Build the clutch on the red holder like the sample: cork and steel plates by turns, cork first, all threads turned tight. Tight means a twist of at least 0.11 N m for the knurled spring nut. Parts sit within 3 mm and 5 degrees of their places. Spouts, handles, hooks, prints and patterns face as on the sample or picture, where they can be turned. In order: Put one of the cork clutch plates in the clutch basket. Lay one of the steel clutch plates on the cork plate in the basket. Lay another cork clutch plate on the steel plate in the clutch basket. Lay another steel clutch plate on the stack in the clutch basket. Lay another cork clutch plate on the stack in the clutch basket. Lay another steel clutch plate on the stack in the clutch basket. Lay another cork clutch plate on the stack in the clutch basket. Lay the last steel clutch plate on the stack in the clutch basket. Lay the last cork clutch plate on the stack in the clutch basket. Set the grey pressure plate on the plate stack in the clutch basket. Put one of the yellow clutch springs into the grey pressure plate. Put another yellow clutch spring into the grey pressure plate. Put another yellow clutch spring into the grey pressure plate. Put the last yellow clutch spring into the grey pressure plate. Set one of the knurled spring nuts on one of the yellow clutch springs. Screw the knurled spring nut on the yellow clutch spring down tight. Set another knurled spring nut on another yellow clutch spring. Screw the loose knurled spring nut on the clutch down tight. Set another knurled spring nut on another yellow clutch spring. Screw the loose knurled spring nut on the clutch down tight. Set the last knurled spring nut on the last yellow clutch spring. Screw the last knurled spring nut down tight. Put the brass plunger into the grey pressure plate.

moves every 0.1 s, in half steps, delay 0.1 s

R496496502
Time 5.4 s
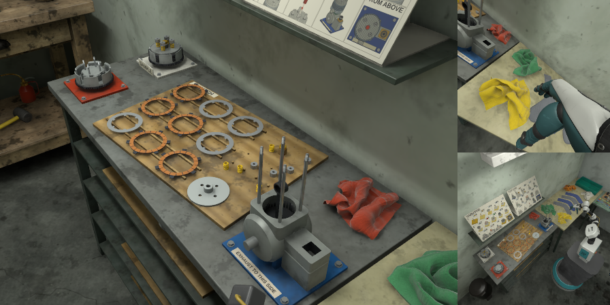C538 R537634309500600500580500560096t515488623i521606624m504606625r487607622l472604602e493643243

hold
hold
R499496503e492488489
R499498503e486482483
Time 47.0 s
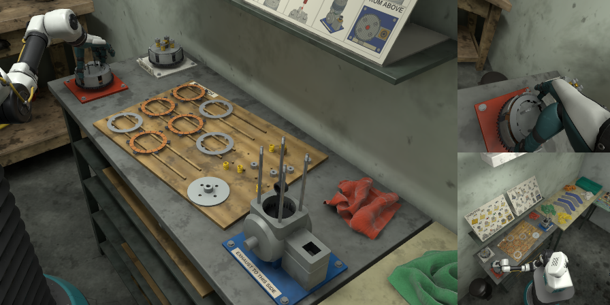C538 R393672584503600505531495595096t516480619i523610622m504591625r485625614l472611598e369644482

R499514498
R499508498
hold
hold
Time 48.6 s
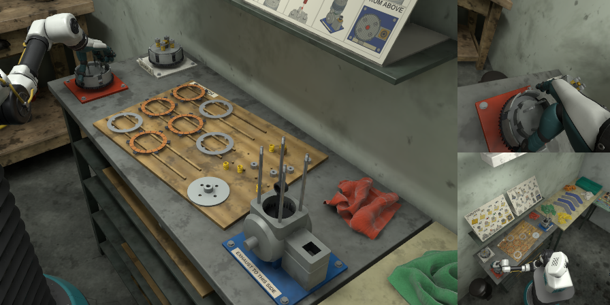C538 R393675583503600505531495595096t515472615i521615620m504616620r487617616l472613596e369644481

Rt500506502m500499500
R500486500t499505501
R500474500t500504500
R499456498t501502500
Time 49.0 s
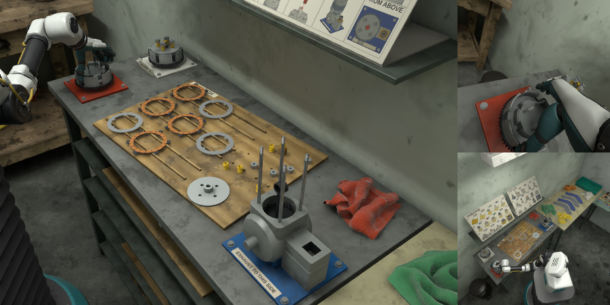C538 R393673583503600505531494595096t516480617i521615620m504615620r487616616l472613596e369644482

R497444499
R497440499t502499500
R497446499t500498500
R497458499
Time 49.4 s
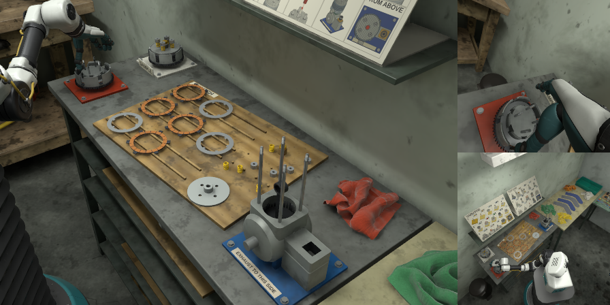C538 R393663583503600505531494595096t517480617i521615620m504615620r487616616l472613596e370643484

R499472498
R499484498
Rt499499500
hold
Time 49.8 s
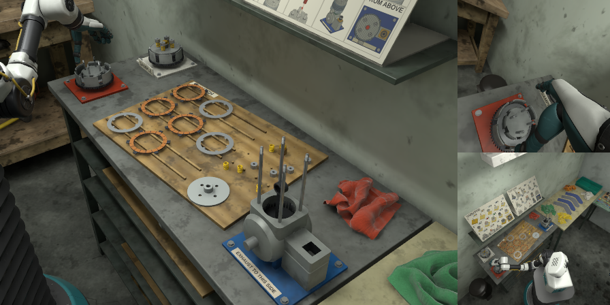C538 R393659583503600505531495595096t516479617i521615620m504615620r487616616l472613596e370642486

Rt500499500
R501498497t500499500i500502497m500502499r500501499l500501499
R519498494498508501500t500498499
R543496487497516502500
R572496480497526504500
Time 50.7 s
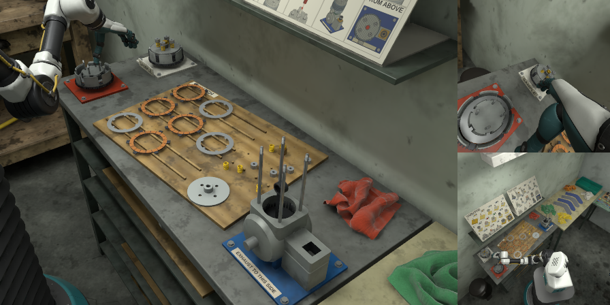C538 R418659577500600500558500582096t516476617i521616617m504617619r487617615l472613596e390639483

R597500473500538500500
R599510472499538498500
R600520474499538498500
R600528474500538500500
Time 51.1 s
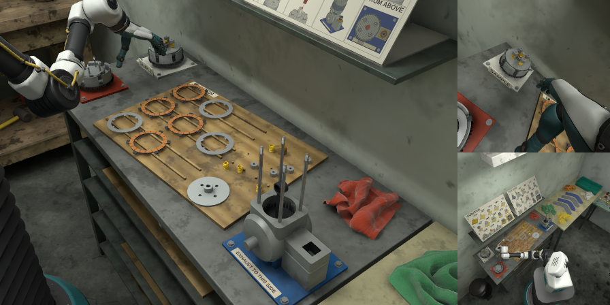C538 R436661573500600500575500566096t516476617i521616617m504617619r487617615l472613596e400636481

R598532475500536500500
R595534474501536497500
R590532477501534497500
R580530478499530498500
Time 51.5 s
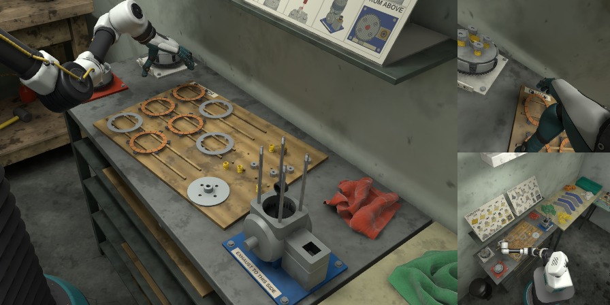C538 R457668568500600500590500544096t516477617i521616617m504617619r487617615l472613596e408631480

R564522483500524500500
R543514487502516499500
R526506490501510497500
R510500494499506498500
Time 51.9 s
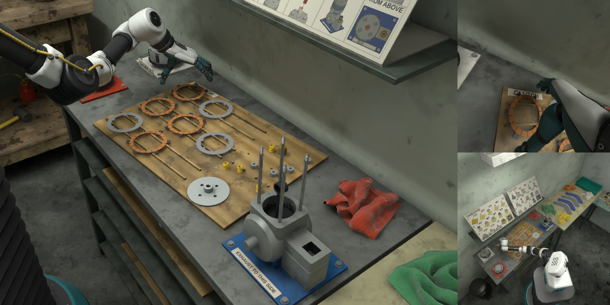C538 R469673565500600500596500529096t516477617i521616617m504617619r487617615l472613596e411628483

R501498497
R497498499500500500500
hold
R499500498
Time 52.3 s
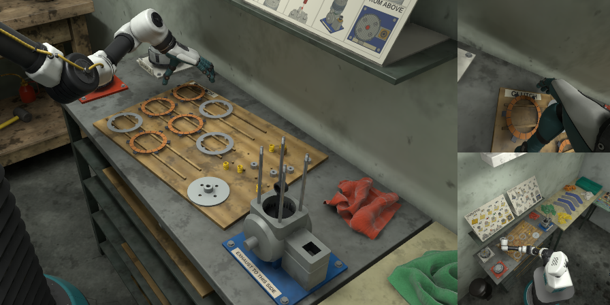C538 R470674564500600500596500528096t516476617i521616617m504617619r487617615l472613596e411628484

R497514499
R496528500
R494534501
R497532499
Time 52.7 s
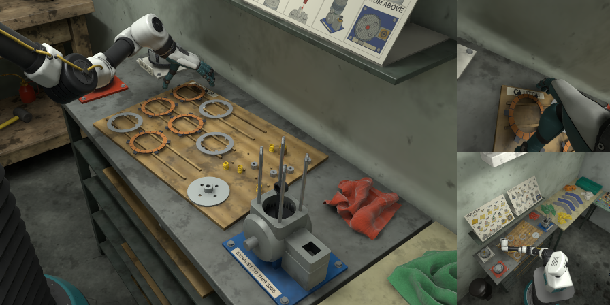C538 R470678564500600500596500528096t516477617i521616617m504617619r487617615l472613596e410628485

R497524499
R497514499
R497504499
hold
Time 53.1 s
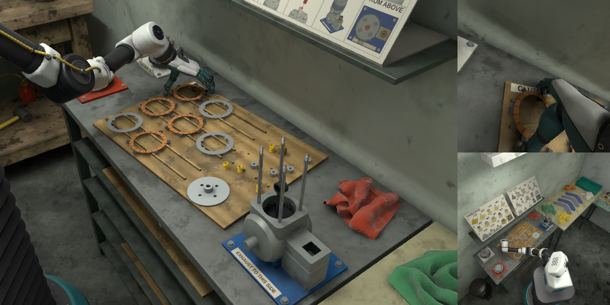C538 R470683565500600500596500528096t516476617i521616617m504617619r487617615l472613596e408629486

R499496498
hold
Rt500503502i500496503m500495503r500495503l500495504
Rt500505503
Ri500496503m500495503r500495503l500496503
Ri500496503m500495503r500497502
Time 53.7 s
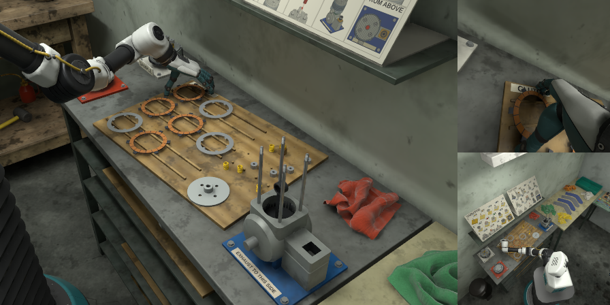C538 R470683565500600500596500528096t515480619i521613620m504615621r487613618l472609599e408629486

Rt500502501i500497502
hold
Rt500502500i500498500m500497500
Rt500506502i500496501m500496501
Rt500511503i500494502m500494501
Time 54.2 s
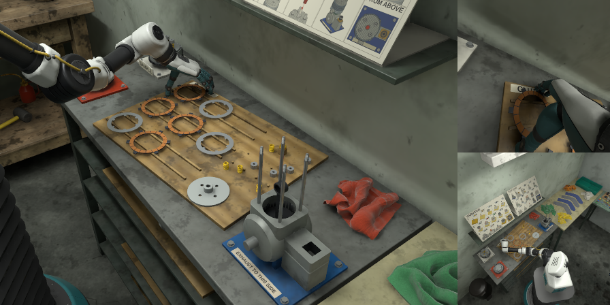C538 R470683565501600500596499528096t515482620i521610622m504614622r487611619l472608600e408629486

Rt500515504i500490504m500493502r500493502l500495503
Rm500491502
Rt499511503
R497492499t499508502i499495502m500492502
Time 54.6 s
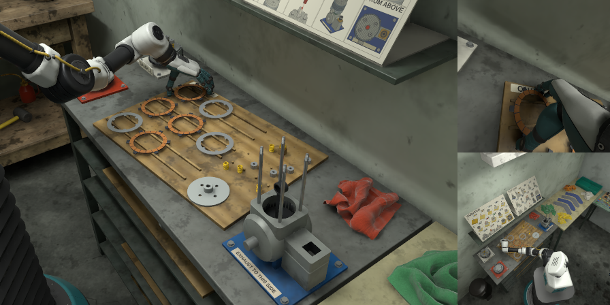C538 R470683565500600500596499528096t516487621i521605624m504615622r487606621l473603603e408629486

R497484499t499505501i499497501m500493502
R497470499t499502500i500499500
R499458498t499500500i500501500m501494502
R499458498t499499499
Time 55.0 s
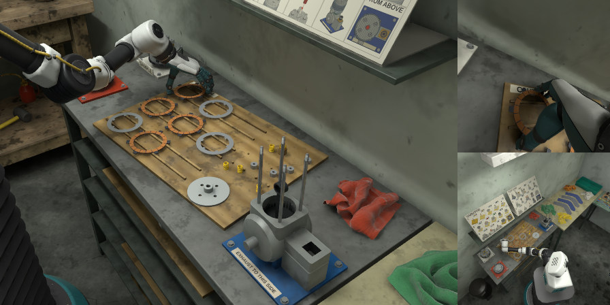C538 R470680565500600500596500528096t516487621i521605624m504615622r487604621l473600604e409628485

R496468497t499499499i500502499
R496480497t499499500i500499500m500496501
Ri501500500
Rt500505502i500498501
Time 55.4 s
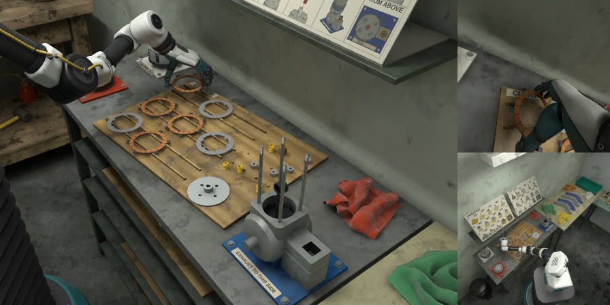C538 R470675565500600500596500528096t515483620i521606624m504613623r487604621l473601604e410628484

Rt500505501m500498500
Rt500504501m500497501r500499500l499501499
Rt500501500
R499494498
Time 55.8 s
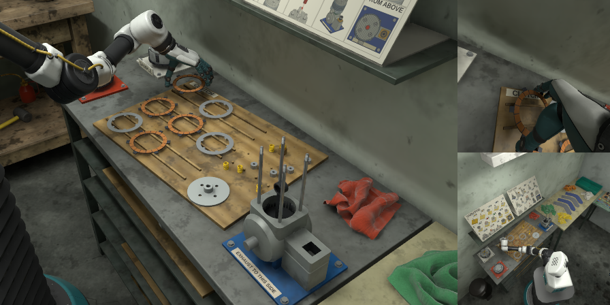C538 R470675565500600500596500528096t515485621i521605625m504614622r487604621l473601604e411628484

Rt499500500i500501500
hold
R497494499
Rt500501500
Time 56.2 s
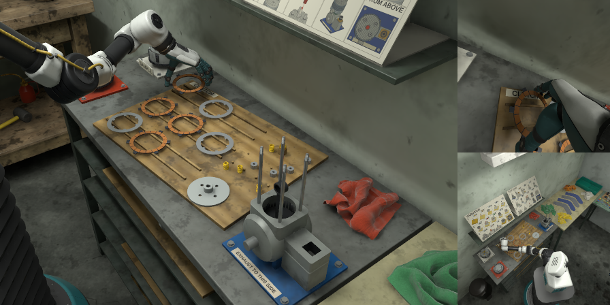C538 R470675565500600500596500528096t515483620i521605625m504613623r487603621l473599605e411628484

Rm500497500
Ri501504499m500490502r499510497
Ri502504499r498510497
Ri502504498r498510497
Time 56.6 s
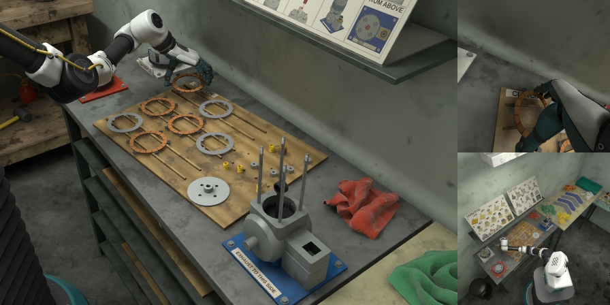C538 R470674565500600500596500528096t515482620i522606624m504611623r487608620l473599605e411628484

Rt499503501i501504498m500494501r499509496
Rt499504502r499509496
Rr499509495
Rr499509495
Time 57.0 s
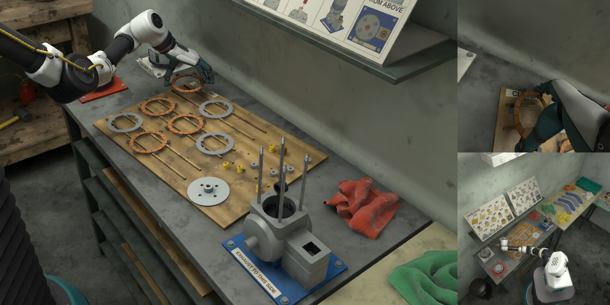C538 R470674565500600500596500528096t516481620i523606624m504610624r485619616l472599605e411628484

Rt498504501r500507496
hold
hold
hold
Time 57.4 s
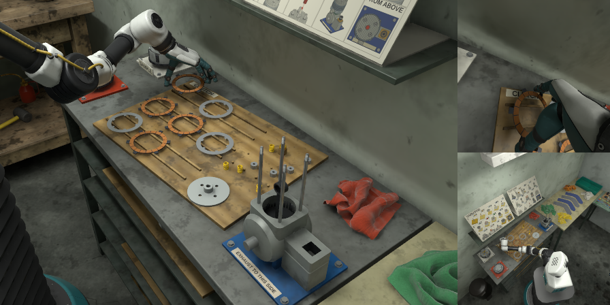C538 R470674565500600500596500528096t515482620i523607624m504611623r485628611l472599605e411628484

Ri501505498r499504498l500501500
hold
Ri501505498
Ri500505497r500503499
Ri500505498r500502499
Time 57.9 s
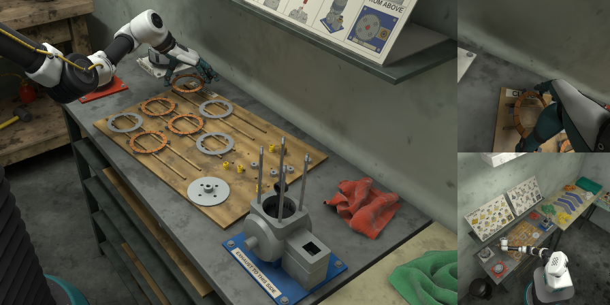C538 R470675565500600500596500528096t515481620i524610623m504610624r484632609l472599605e411628484

Rt500505502i500505498m500495501
Ri499505497m500492501
Ri500505497m500487502
Ri501505497
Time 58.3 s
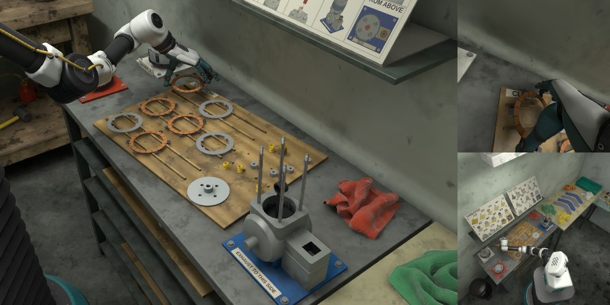C538 R470674565500600500596500528096t514481620i523615620m504609624r484634608l472600605e411628484

Ri502509495m500489501
Rt499508503i501509495m501491501
Ri501508495m501492501
Rt498509503i500505496
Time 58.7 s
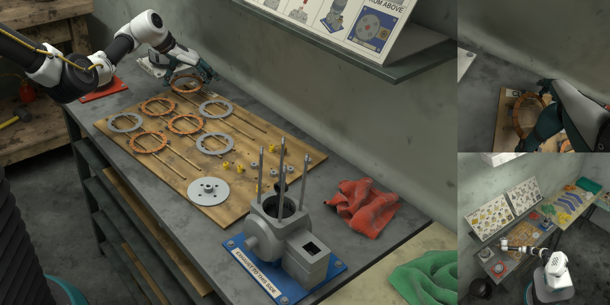C538 R470674565500600500596500528096t515479619i525624615m503606624r484634608l472600605e411628484

Ri500504497
hold
Ri500505496
Ri501504496
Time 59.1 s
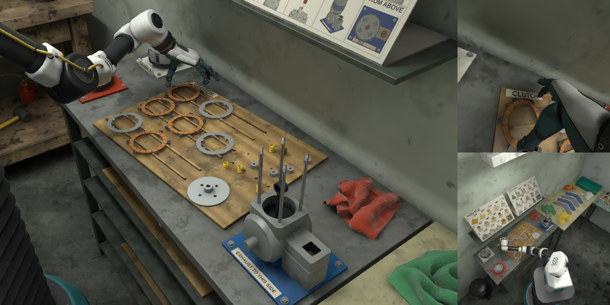C538 R470674565500600500596500528096t513487622i525629612m504599625r484634608l472600605e411628484

Ri501504496
Ri501504496
Rt502493497i496485509m500515496r503481509l500512492
Rt500489495i496487507m500518494r503485507l500513492
Ri497490505m500516494
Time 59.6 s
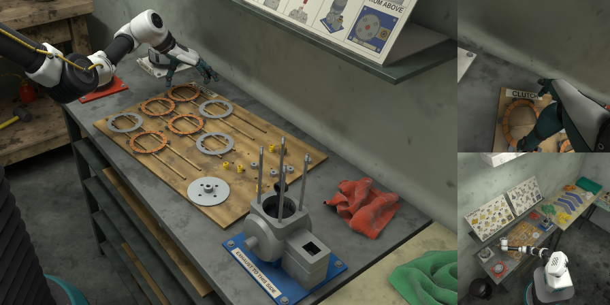C538 R470674565500600500596500528096t514482620i522617619m504610623r486620615l472608599e411628484

Rt500494497i499500498r501498500l500506495
Rt502498499
hold
Rt501500500
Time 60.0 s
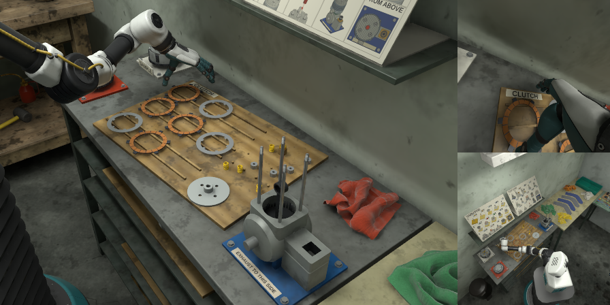C538 R470674565500600500596500528096t515477617i521616618m504617619r487618615l473612597e411628484

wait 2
R499494498
R499490498
R497490499
hold
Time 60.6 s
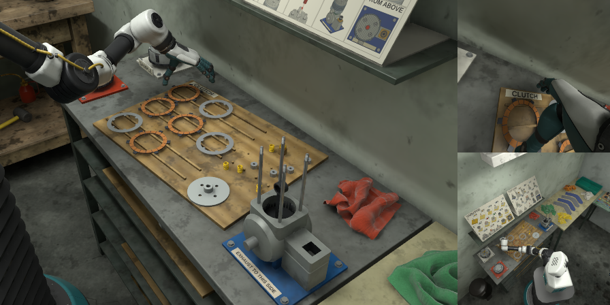C538 R470674565500600500596500528096t515477617i521617617m504617619r487618615l473612597e411628484

hold
hold
R488496495500502500500
R478496494
R477496492
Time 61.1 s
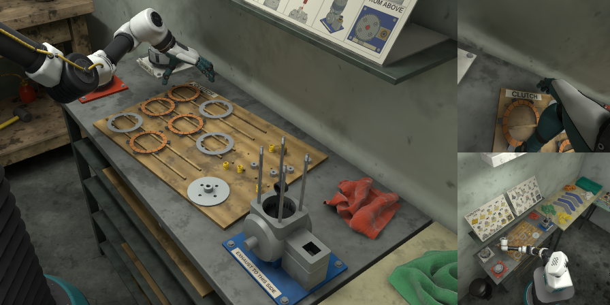C538 R470674565500600500596500527096t515477617i521617617m504617619r487618615l473612597e411628484

R484496495
R489496497
hold
hold
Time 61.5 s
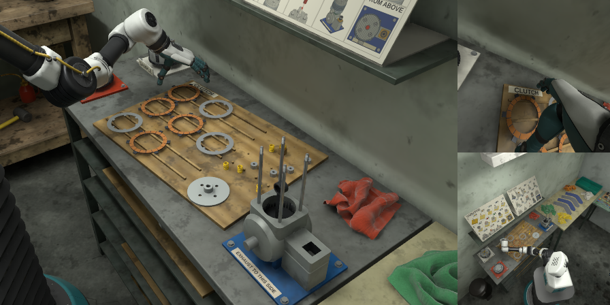C538 R466674564500600500596500527096t515477617i521617617m504617619r487618615l473612597e410629482

hold
R499514498
R499532498
R497540499
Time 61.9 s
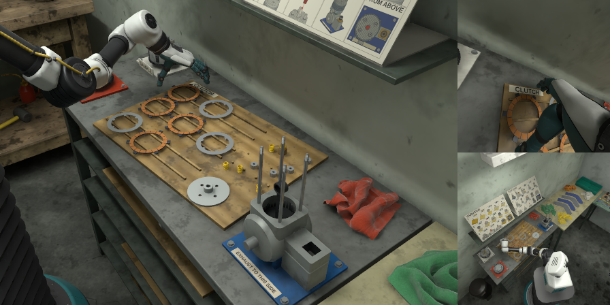C538 R466676564500600500596500527096t515477617i521617617m504617619r487618615l473612597e409629482

R497532499
R499522498
R499514498
R497506499
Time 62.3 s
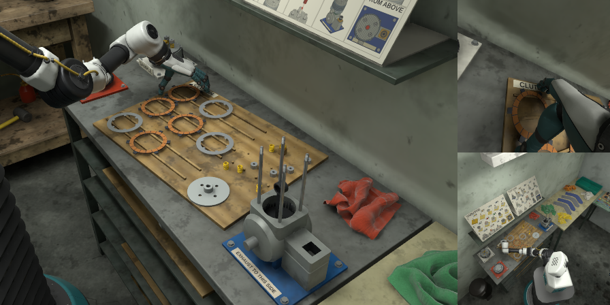C538 R466683564500600500596500527096t515477617i521617617m504617619r487618615l473612597e407631484

hold
hold
Rt500503502i500496503m500495503r500494504l499496503
Rt500505503
Ri500495503m500495503r500494504
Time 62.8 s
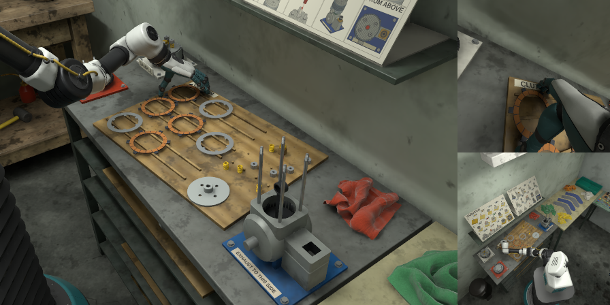C538 R466684564500600500596500527096t515477617i521617618m504616620r487617616l473611598e407631484

R497498499500502500500i500495503m500495503
Rt500503501m500496502
Rt500505502i500498501m500497501r500499500
Rt500511503i500496501m500495501
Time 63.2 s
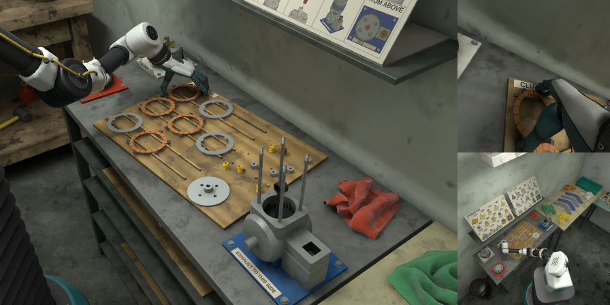C538 R466683564500600500597499526096t515482620i521611622m504614622r487611620l472606601e406631484

Rt500515504i500494502m500493501r500495502l499498501
Rt500513503
Rm500491502r500497501
Rt500510502m500490502r500497501
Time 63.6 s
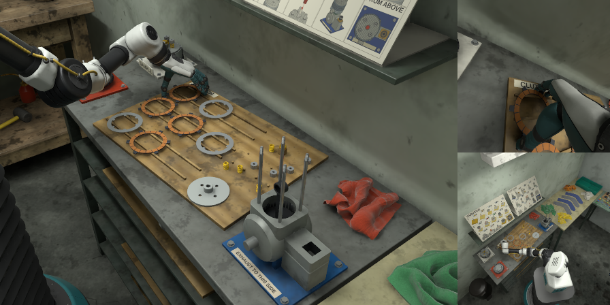C538 R466683564500600500597500526096t515487622i521606623m504615621r487609620l472601604e406631484

R498498497t499508502i500499500m500491502
R498492497500500500500t499506502m501493502
R496484497t499504501i500501500
R497470499t499503501r500498500
R497458499t499502500i500502499r500499500
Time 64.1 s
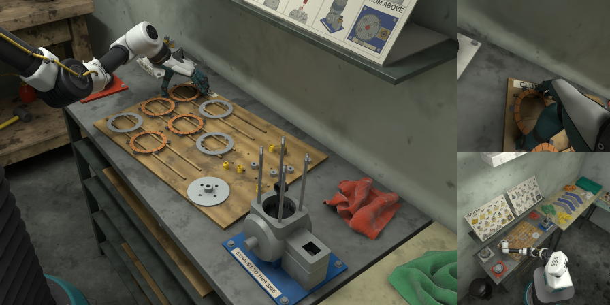C538 R466682564500600500596500526096t515487622i521606623m504615622r488608621l472601604e407631483

R499458498t499500500m500494502
R499466498t499499500i500502499r500499501
R499480498m500495501
Rt500503501
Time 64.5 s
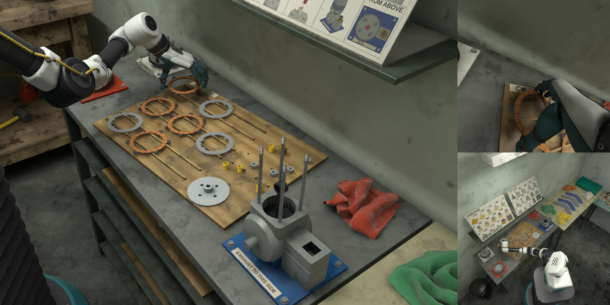C538 R466675564500600500597500526096t515484621i521608622m504614622r488607621l472601604e409630483

Rt500503501m500498500
hold
Ri501501500m500492503r499509497
Ri502509496m500490502r498510497
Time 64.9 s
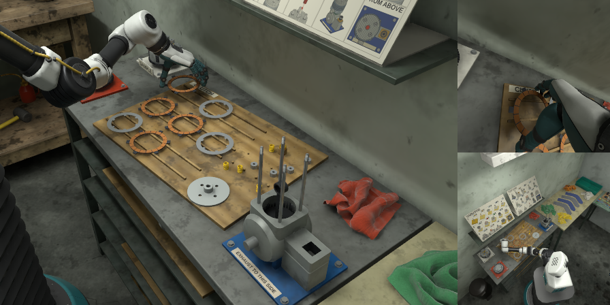C538 R466675564500600500597500526096t515484621i521609622m504614622r488606622l472601604e409630482

Rt500502500i503509496r498510496
Ri502509496m500493501r498509496
Rt499504501i502508495r499509495
Ri501507496r499509495
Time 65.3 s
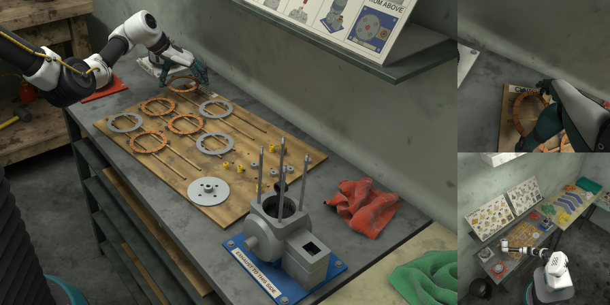C538 R466675564500600500597500526096t516483621i524618618m504611623r486618618l472601604e409630482

Rr499509495
Ri501507495m500495501r499509494
hold
hold
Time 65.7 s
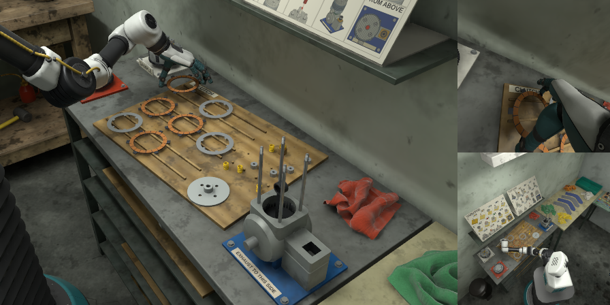C538 R466675564500600500597500526096t515482620i525626614m504610623r484630611l472601604e409630482

hold
hold
R479486503500492500500
R455476509500484500500
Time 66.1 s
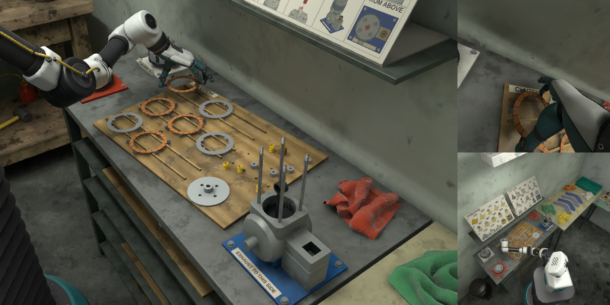C538 R466675564500600500597500526096t515482620i525630611m504611623r484633609l472601604e409630482

R430466514500474500500
R414460518500468500500
R406456521500466500500
R403456523500464500500
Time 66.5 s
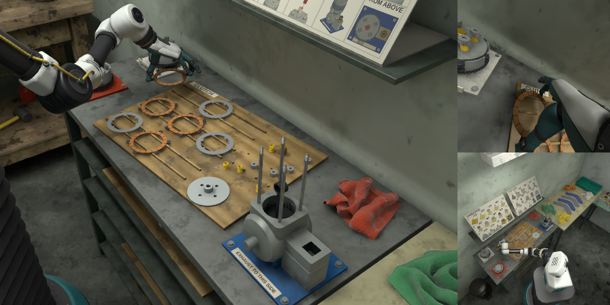C538 R454669567500600500591500542096t515482620i525630611m504611623r484633609l472601604e407633479

R403458523500464500500
R403464523500464500500
R403474523500464500500
R402484521500462500500
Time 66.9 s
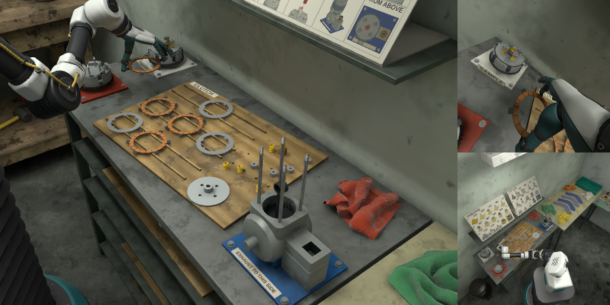C538 R431661572501600500575499566096t515482620i525630611m504611623r484633609l472602604e396638481

R402492521500464500500
R401496524500464500500
R401498524500464500500
R403498523501464497500
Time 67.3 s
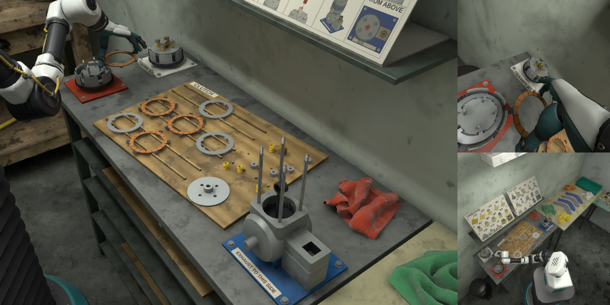C538 R411660577501600500555499583096t515482620i525630611m504611623r484633609l472602604e382641484

R408500520501466497500
R418506516501468497500
R447528511502480499500
R477548504500492500500
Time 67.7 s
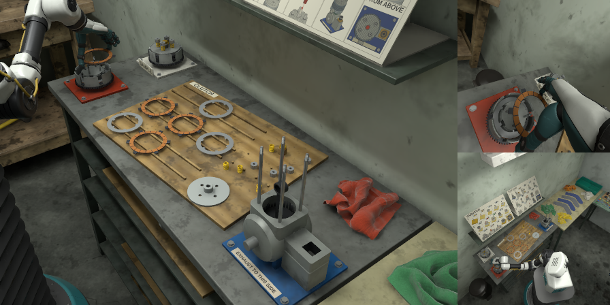C538 R395661581503600501536498593096t515482620i525630611m504611623r484633609l472602604e371642485

R496548497
R501530497
R499512498
hold
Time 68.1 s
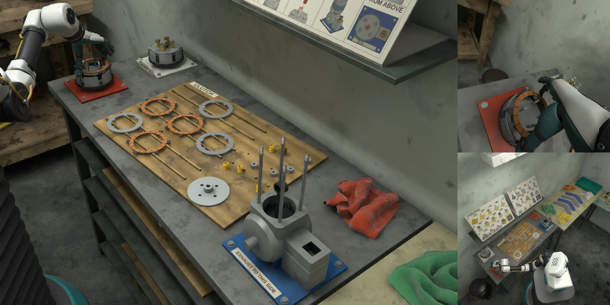C538 R393670581503600501533499594096t515482620i525630610m504611623r484633609l472602603e369643483

hold
hold
R497502499501500497500
R495506498500500496500
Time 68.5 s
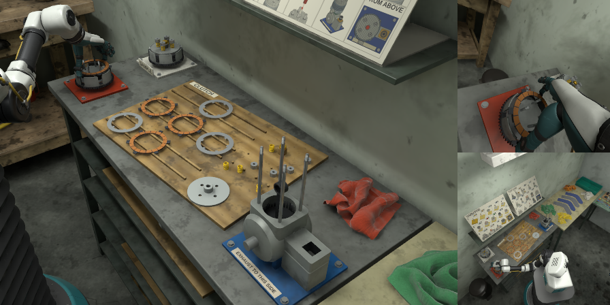C538 R392670582503600501533498594096t515482620i525630610m504611623r484633609l472602603e368643483

R495510498
R495512498
R497516499
R499520498
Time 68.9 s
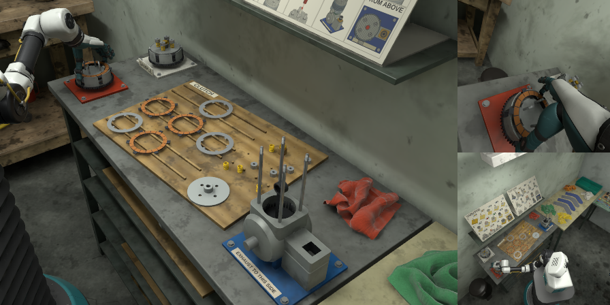C538 R392673582505600501533498594096t515482620i525630610m504610623r484633609l472603603e367644482

R499518498i500506495r500501499
R500514500m500498500
Ri500506495m500497501
Ri500504496m500496501
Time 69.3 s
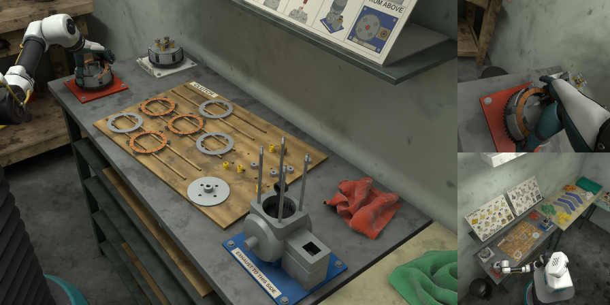C538 R392677581505600501533498594096t514482620i525635606m504606624r484634608l472603603e367644481

hold
Rm500497500
Rt500504501m500498500
Rt500502501i500500501m500499500l500501500
